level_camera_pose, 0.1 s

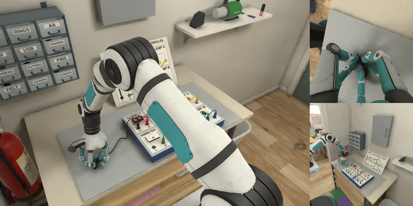R -236 791 572, 0 96 -30, 1 30 96, 36, tips 0 -26 132, 14 -5 141, 15 21 133, -15 21 132, -16 -5 141. Base. Camera 811, 1 63 77, 100 -1 0
R441698393500596470501530596036t500500500i500500500m500500500r500500500l500500500 B500500500

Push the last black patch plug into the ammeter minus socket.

Rt500500501i497501498l501501499
